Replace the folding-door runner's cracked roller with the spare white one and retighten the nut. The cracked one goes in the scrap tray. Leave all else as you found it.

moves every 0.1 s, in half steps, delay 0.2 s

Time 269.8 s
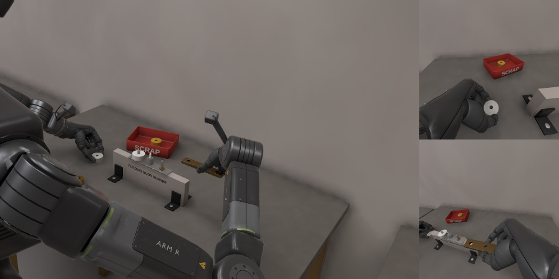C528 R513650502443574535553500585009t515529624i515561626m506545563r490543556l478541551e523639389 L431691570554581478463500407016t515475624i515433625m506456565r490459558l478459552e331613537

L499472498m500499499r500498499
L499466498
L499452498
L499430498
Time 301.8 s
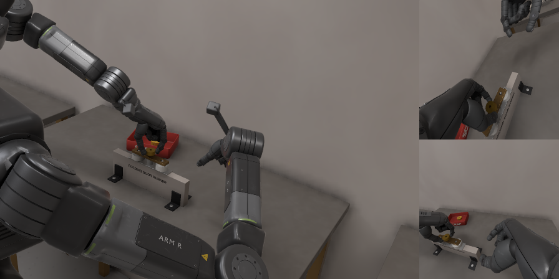C528 R514647506443574536554500584021t515522625i515572626m506544574r490540566l479539560e524637393 L476662537500600500407500464012t516472624i517434625m506457567r490460559l478460553e383584547

L501498497502376499500t500502500i500498500
L501498497502372499500t501501500
L499496498503370501500i500501500
L499498498501370502500t500502500i499501500m500500503r500500502l500500502e609508454
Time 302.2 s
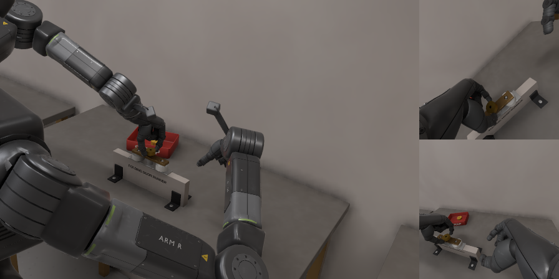C528 R514647506443574536554500584021t515522625i515572626m506544574r490540566l479539560e524637393 L476663537500600499450500413016t514475624i517431625m506457567r490460560l478459554e397586544

L497496499501372502500i499500500m500500504
L497498499501372502500r500500503
L497498499500372500500i499499500m500500502r500500503l500500502
L499498498500372500500i499499500m500500502r500499503e565524455
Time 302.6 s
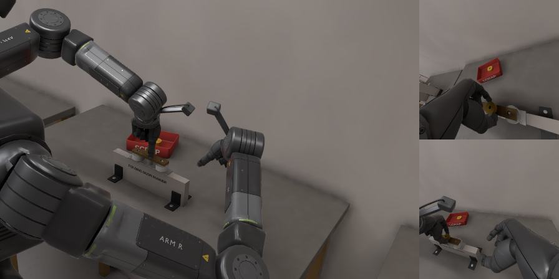C528 R515647506443574536554500584021t515522625i515572626m506544574r490540566l479539560e524637393 L476662537500600500532500405017t515476624i516432625m506457570r491460561l478460555e415589536

L497498499500380500500t500496500i499503500m500500504r500500503l501501504e559510456
L497496499501392502500
L497496499500418500500i500504500e528512475
L497498499500456500500t500501500i501500500
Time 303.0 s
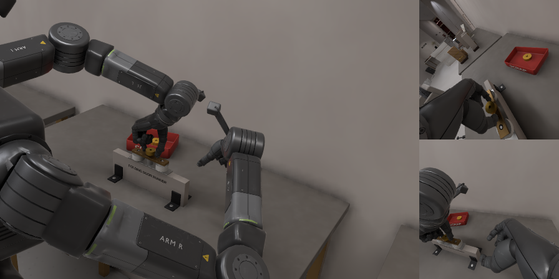C528 R515647506443574536554500584021t515522625i515572626m506544574r490540566l479539560e524637393 L476663537500600500591500458015t515475624i515432625m507457573r491460565l479460559e426593528

Lt501490498i502511497m500500499r499500499l500500499
Lt503478493i504524492m500500497r500500497l500500497
Lt503476492i504526491
L498498501500506500500t502485496i502517495m500500497r500500497l501500497
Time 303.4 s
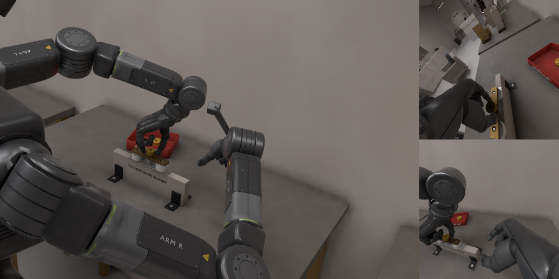C528 R514647506443574536554500584021t515522625i515572626m506544574r490540566l479539560e524637393 L476663537500600500599500485011t515471624i516434625m507457574r490460565l479461559e428594526

L498498501499534498500i501516495m500500497r500500497l501500498
L496498502499570498500t502482494i501519493m500500497l501500498
L496498502499602498500t502480493i503522492m500500497r500500497l500500498
L498498501500620500500t501478492i503523491m500500497l500500498
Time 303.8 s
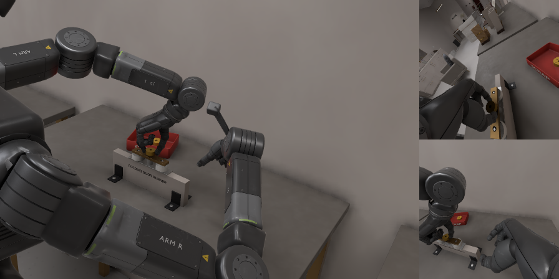C528 R514647505443574536554500584021t515522625i515572626m506544574r490540566l479539560e524637393 L476663537500600500596500473010t516470624i516434625m507457570r490460561l479460556e426592528

L498498501500624500500t502476492i504525491m500500497r500499497l500500498
L498498501500628500500t502475491i504527490m500500497l500499498
L496498502500626500500t502474490i505528489m500500497l500499498
L498498501500628500500t502476491i504524490m500499498r499499499
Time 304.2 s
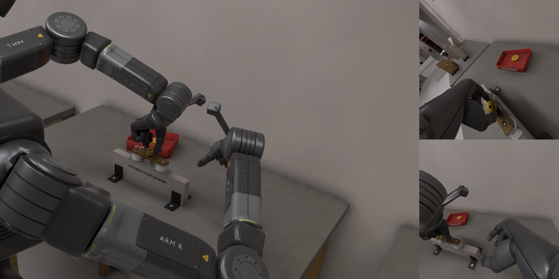C528 R514647505443574536554500584021t515522625i515572626m506544574r490540566l479539560e524637393 L476663537500600499550500414009t516470624i516435625m507457566r491460558l479460553e417584534

L498498501500626500500t501480493i504519493m500499498r499499499l500499499
L498498501499626498500t500484495i502515495m500499499l500499499e400480537
L498498501499628498500t501485496i499514496m500499499r500499499
L497500499499624498500t501488497i500511497
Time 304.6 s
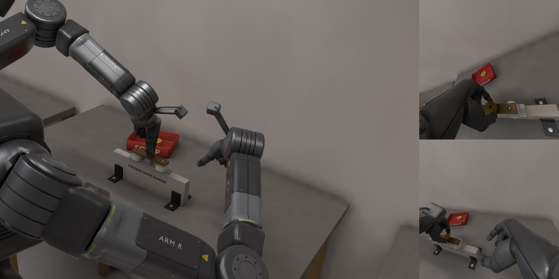C528 R514647506443574536553500584021t515522625i515572626m506544574r490540566l479539560e524637393 L476663537499600500470499405010t515471624i518436625m507456563r490459557l478459552e400579541

L497500499499616498500t500496499i502504499e415520525
L498500501499594498500t499500500i502500500m500501501r500501501
L498500501499528498500t499501500i502500500l500500501e468532513
L498498501500458500500t499502500i501499500
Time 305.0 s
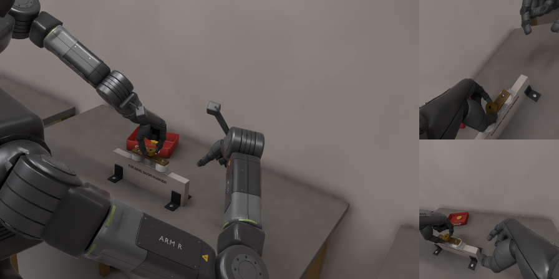C528 R514647506443574536554500584021t515522625i515572626m506544574r490540566l479539560e524637393 L476663537499600500411499455012t516472624i516435625m507455563r490458556l478458551e385580546

L499498498500404500500t499502500i501498500
L502496499502382499500t500503500i501498500
L501498497502374499500
L500498500502372499500
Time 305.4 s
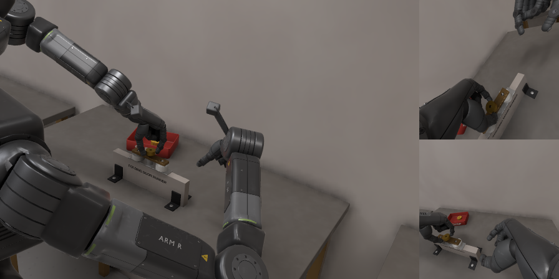C528 R514647506443574536554500584021t515522625i515572626m506544574r490540566l479539560e524637393 L476663537500600499426499432015t514474624i518432625m507456564r490459557l478458552e391584545

L499498498501370502500t500502500i498500500m500500505r500500503l500500501e611512458
L497498499501372502500i497499500m500501507r500501504l501502505e604508453
L499496498501372502500m500501507l500501504
L497496499501372502500i499499500m499500506r500500505l500501502
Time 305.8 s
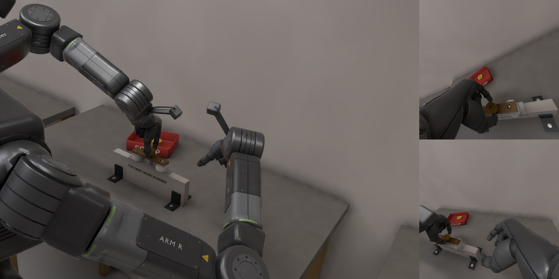C528 R514647506443574536554500584021t515522625i515572626m506544574r490540566l479539560e524637393 L476663537501600499501499400018t515476624i517431625m507456566r490459559l478459553e410586538

L499496498500372500500l500500502
L496500497500374500500t500497500i499503500m500499503r500500504l501501504e558528459
L497500499500384500500t500495500i499505500
L497498499500406500500e538508468
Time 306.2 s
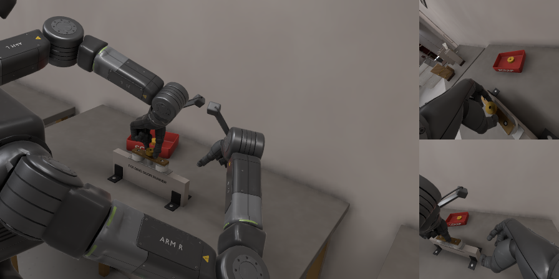C528 R515647505443574536554500584021t515522625i515572626m506544574r490540566l479539560e524637393 L476662537500600500575500434019t514477624i516430625m506457573r490460564l478460557e423592531

L497500499500472500500t500499500i500501500
L498496501500542500500t501493498i502510497m500500499r500499499l500500499
L496496500500598500500t502485496i503518495m500500497r500500497l500500497e475456517
L496498502500618500500t503480494i504523492l501500497
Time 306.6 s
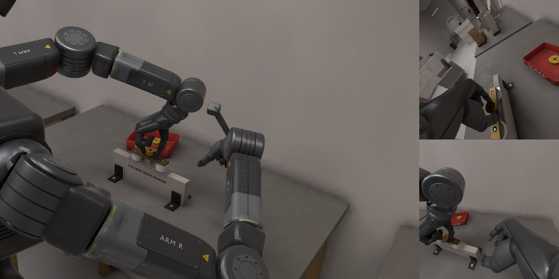C528 R514647506443574535553501584021t515522625i515572626m506544574r490540566l479539560e524637393 L476663537500600500596500472014t515473624i515432626m507456574r490460566l479461560e427592528

L498496501500626500500t502476491i504527489m500500497r500500497e443456534
L498496501500626500500t502473489i504527488m500500497r500500497l501499497
L498498501500628500500t502473490i505528489m500500497
L498498501499626498500t502476491i504526490m500500497r500500497
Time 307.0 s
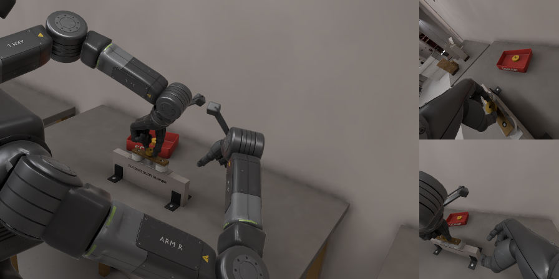C528 R514647505443574536554500584021t515522625i515572626m506544574r490540566l479539560e524637393 L476663537500600500550500413009t516470623i515436625m507456571r490460562l479461557e417584533

L499498503499628498500t506477492i499524490m500500497r500500497l500500498
L498498501500628500500t506480493i500520492m500500497l500500498
L497498499500626500500t505485496i502515496m500500497r500499498l500500498e397490534
L497498499500624500500t501490498i501509498
